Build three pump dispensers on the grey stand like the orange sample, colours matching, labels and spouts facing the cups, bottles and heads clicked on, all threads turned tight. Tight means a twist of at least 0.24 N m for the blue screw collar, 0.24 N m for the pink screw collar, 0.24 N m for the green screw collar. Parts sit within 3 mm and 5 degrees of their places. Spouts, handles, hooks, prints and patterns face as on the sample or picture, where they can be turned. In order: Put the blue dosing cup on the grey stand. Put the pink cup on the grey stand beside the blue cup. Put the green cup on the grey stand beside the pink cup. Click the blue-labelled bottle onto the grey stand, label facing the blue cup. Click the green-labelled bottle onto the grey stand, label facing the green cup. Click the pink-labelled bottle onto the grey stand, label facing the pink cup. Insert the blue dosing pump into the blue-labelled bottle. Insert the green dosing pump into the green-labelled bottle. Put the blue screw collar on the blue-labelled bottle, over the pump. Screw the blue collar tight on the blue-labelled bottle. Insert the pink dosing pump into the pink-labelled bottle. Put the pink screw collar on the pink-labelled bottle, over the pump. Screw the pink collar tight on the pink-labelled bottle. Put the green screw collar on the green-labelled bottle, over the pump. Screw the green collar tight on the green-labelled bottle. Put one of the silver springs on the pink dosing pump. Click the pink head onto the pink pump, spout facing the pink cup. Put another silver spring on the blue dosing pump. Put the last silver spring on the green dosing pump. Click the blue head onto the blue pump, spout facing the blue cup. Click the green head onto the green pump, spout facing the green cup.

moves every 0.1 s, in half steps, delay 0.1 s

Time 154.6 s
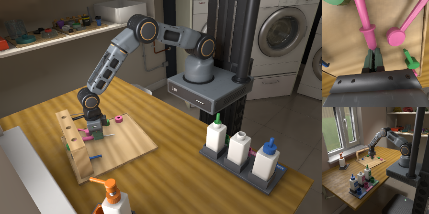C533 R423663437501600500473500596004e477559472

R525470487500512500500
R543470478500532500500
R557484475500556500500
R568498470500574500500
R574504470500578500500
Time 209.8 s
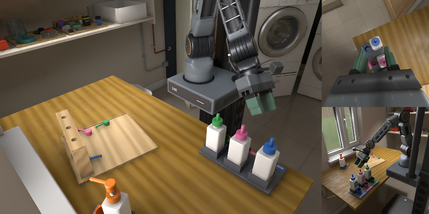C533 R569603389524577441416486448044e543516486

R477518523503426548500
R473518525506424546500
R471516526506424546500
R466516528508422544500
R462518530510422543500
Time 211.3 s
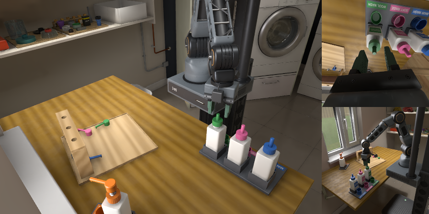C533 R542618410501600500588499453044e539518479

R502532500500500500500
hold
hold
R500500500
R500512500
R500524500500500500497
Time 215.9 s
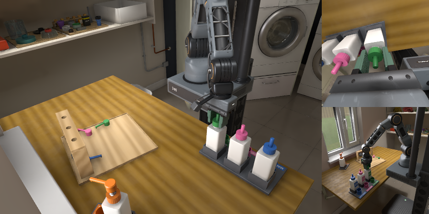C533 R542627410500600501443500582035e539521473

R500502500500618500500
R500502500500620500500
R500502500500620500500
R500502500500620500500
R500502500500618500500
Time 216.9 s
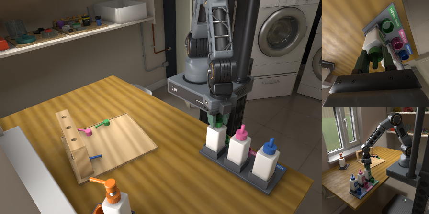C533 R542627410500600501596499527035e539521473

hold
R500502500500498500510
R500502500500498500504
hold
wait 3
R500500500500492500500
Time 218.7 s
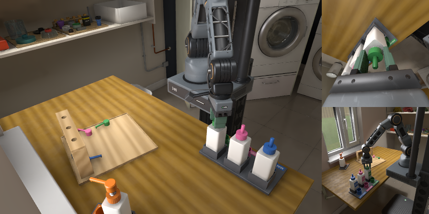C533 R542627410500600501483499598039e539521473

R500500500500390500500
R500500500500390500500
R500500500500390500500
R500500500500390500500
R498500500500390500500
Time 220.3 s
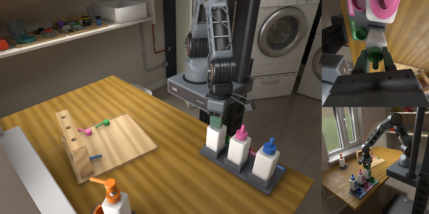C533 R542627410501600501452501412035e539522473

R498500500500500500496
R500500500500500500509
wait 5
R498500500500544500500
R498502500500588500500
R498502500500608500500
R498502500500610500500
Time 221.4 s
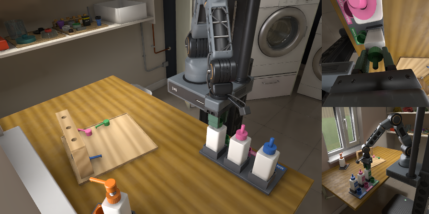C533 R542627410501600501422501437035e539522473

R498502500500612500500
R498502500500612500500
R498502500500610500500
R500502500500610500500
R500502500500610500500
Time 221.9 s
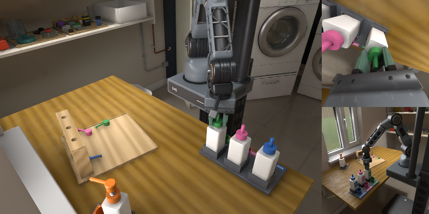C533 R542627410501600500405501530035e539522473

R500502500500610500500
R498502500500610500500
R498502500500612500500
R498502500500610500500
R500502500500610498500
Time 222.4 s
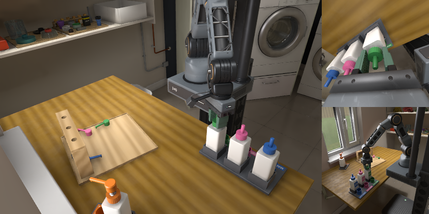C533 R542627410500600500473500596035e539522473

R500502500500610498500
R500502500500612500500
R500502500502610500500
R500502500502610500500
R500502500500610500500
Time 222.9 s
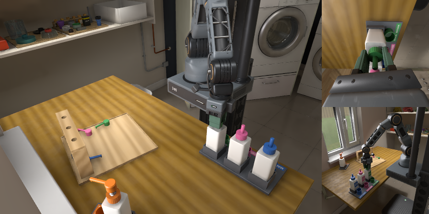C533 R542628410501600501565499576036e539522473

R500502500500604500500
R500502500500568500500
hold
hold
hold
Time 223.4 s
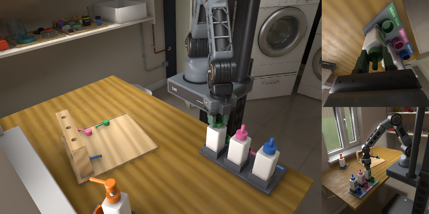C533 R542628410500600501596499526035e539522473

R500502500500500500510
R500502500500500500504
hold
hold
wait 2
R500498500500476500500
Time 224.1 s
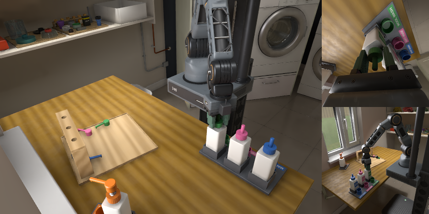C533 R542628410500600501596499526039e539522472

R500498500500434500500
R498498500500402500500
R498498500500392500500
R500498500500390500500
R500500500500390500500
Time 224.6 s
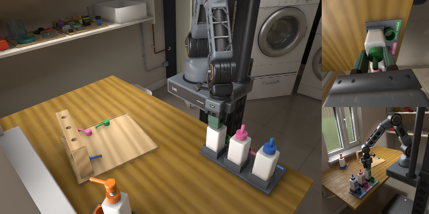C533 R542627410500600501558499582039e539522473

R500500500500390500500
R500500500500390500500
R500500500500390500500
R500500502500390500500
R498500500500390500500
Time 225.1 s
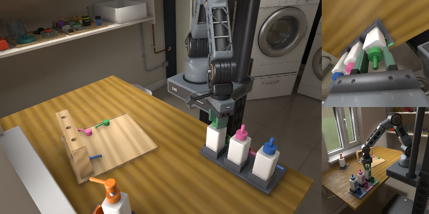C533 R542628410500600501464500593039e539522473

R498500500500390500500
R500500500500390500500
R500500500500390500500
R500500500500390500500
R500500500500390500500
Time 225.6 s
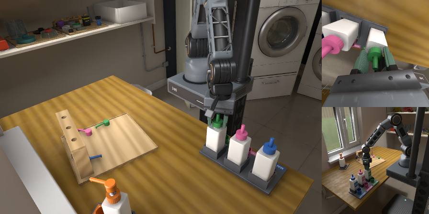C533 R542627410501600500402500521039e539522473

R500500500500390500500
R500500500500390500500
R498500500500390500500
R500500500500390500500
R500500500500414500497
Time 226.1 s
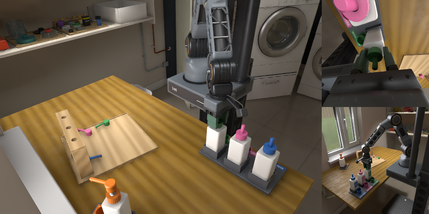C533 R542628410501600501428501431039e539522473

R500500500500456500496
hold
R500500500500498500500
hold
R500500498500500500497
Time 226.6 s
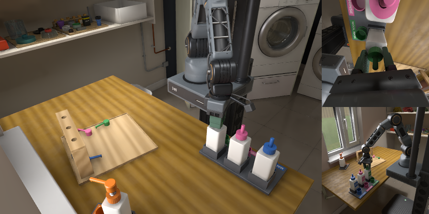C533 R542628410501600501452501413036e539522472

hold
hold
R500500498500500500496
R500500498500500500509
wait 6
R498500498500548500492
R498502498500598500500
R498502500500622500500
R500502500500622502500
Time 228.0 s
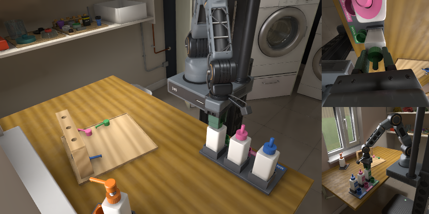C533 R542628410501600501426502433035e539522472

R500502500500622502500
R500502500500622500500
R498502500500622500500
R498502500500622500500
R500502500500622502500
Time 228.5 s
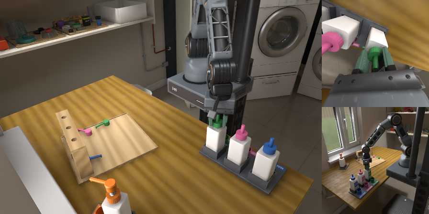C533 R542628410501600501406501534035e539522472

R500502500500616502500
R498502500500586500500
R498502500500554500500
R498502500500538500500
R500502500500534500500
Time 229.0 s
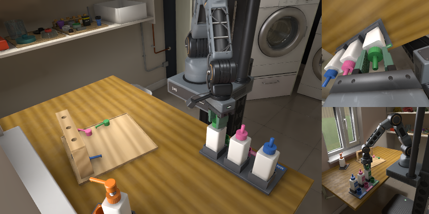C533 R542628410501600501464500593035e539522472

R500502500500532500500
R500502500500532500500
R500502500500532500500
R498502500500532500500
R498502500500532500500
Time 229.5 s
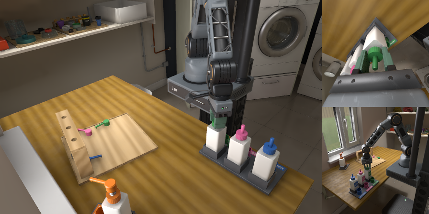C533 R542628410501600501493499600035e539522472

R498502500500532500500
R498504500500526500500
R500500500500490500500
hold
hold
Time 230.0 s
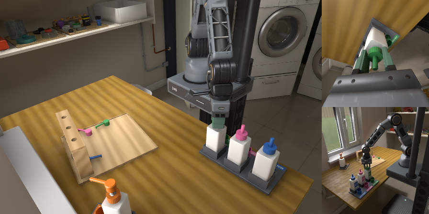C533 R542628410501600501508499600035e539522472

hold
hold
R498500500500504500490
R498500500500512500500
R500500500500516500500
R500500500500514500500
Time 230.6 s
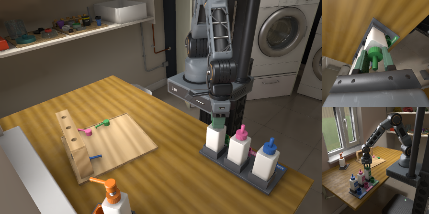C533 R542628410501600501508499600035e539522472

R500500500500510500500
hold
hold
hold
hold
R498500500500498500500
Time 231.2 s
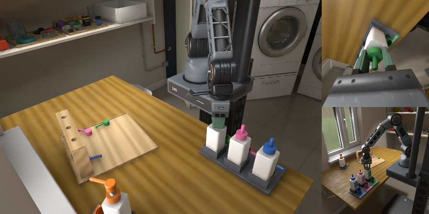C533 R542628410501600501513499599035e539522472

R498502500500490500500
R500508500500490500500
R500518500
R500526500
R500534500
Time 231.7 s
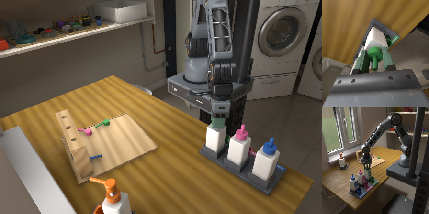C533 R542628410500600500509500600035e539522472

hold
R498536500
hold
hold
R498522500
R498512500500498500510
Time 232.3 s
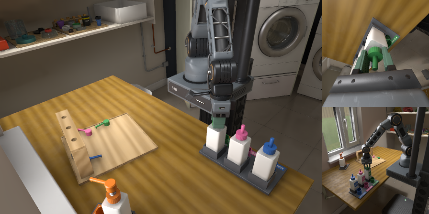C533 R542628410500600501509499600035e539522472

R498508500
hold
hold
hold
R500500502500500500500
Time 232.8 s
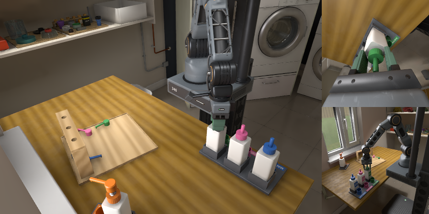C533 R542629410500600501508499600045e539522472

hold
R500500500
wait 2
R500478500
R498458500
R492450500
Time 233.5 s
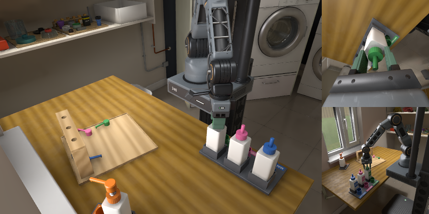C533 R542626410500600501508499600045e539522473

R478458501
R448480501500498502500
R416506503498496506500
R392526504495492512500
R380534506493488518500
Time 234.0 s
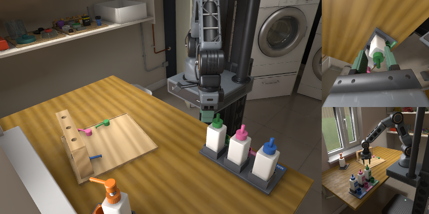C533 R529621410498600499507501600045e536519477

R373536507493484524500
R372538505493484526500
R372538503495484526500
R372538505495484526500
R372536505494484528500
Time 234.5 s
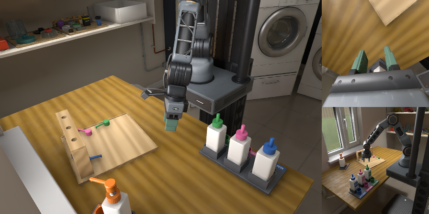C533 R496630411479597492493506600045e527522473

R372536505494484528500
R372536503494484528500
R372536503494484528500
R374534503496486528500
R374534503496486528489
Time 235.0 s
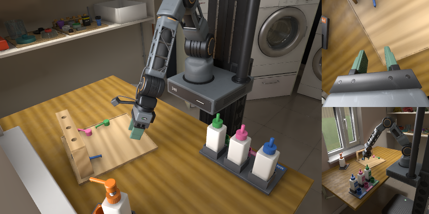C533 R463640413458589484477507597045e513529468

R372534503498486528500
R372534503499486526500
R376536501497486522500
R382538500497488520500
R390540498499492516500
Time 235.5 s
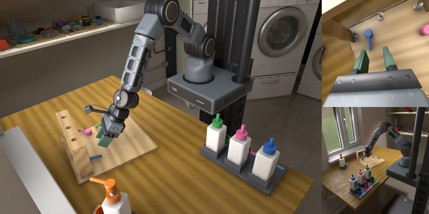C533 R430648413442578476465502594034e497542464

R400540497499498512500
R424540494500500506500
R454536490
R480522491
R494508494
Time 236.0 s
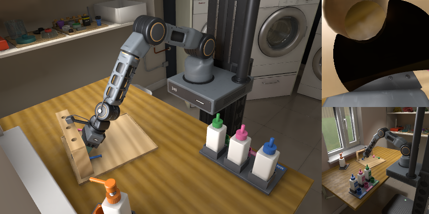C533 R411658412438574475463500593034e485558463

hold
hold
hold
hold
R490504497
R480506493
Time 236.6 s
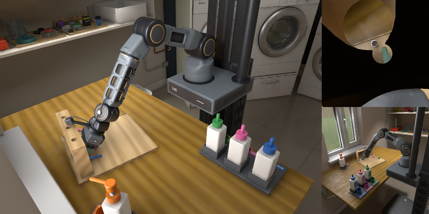C533 R410658412437574475463500593034e484560462

R472504491
R473500489500500500497
R474500491
R476500491
R486500495
